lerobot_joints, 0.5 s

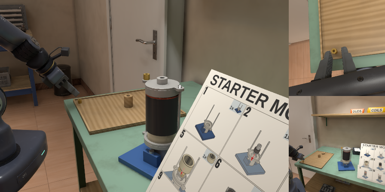R joints -65 -5 136 -51 19 -105, 240 252 63, 48 42 -77, 58 -81 -8, 21. Torso joints 423. Camera 577 -656 394, -9 93 -35, 100 9 -1
{"j1.pos": -65.0, "j2.pos": -4.8, "j3.pos": 135.5, "j4.pos": -50.7, "j5.pos": 19.1, "j6.pos": -105.1, "grip.pos": 19, "t1.pos": 422.9}

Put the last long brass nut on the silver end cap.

{"j1.pos": -66.9, "j2.pos": -3.8, "j3.pos": 136.8, "j4.pos": -58.4, "j5.pos": 16.8, "j6.pos": -105.4, "grip.pos": 19, "t1.pos": 422.9}
